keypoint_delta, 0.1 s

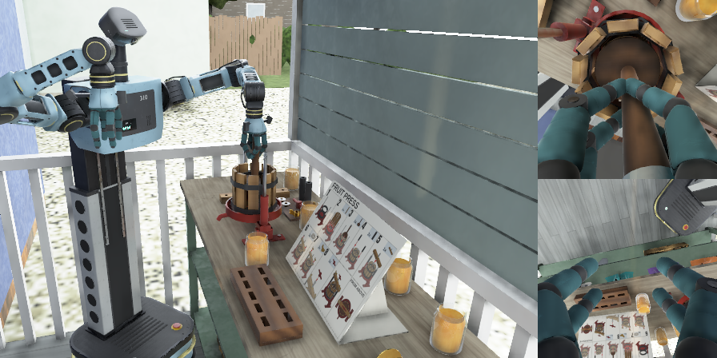R -407 307 1133, 0 100 0, -11 0 99, 57, tips 19 -37 131, 19 37 132, -19 36 131, -19 -36 131. L -42 463 1538, 1 100 -2, 75 -2 -66, 0, tips 19 4 131, 19 -6 131, -19 -4 131, -19 6 130. Base. Camera 742, 1 34 94, 100 -2 0

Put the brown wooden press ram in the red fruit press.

R500500500500500504501500495t500500500i500500500m500500500r500500500 L499531502500499498500499498t499479488i500531479m500529480r500472481 B500500500
